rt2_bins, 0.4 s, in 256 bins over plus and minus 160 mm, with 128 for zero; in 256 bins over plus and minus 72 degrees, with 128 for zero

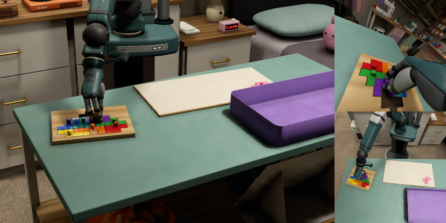R 725 -175 31, 6 12 -99, 90 -44 0, 5, tips 14 35 125, 24 55 126, 6 55 125. Camera 2045 -248 712, -87 18 -45, 20 98 1

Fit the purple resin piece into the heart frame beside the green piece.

0 125 138 148 127 126 131 195 129 123 128 128 137 128 128 135 128
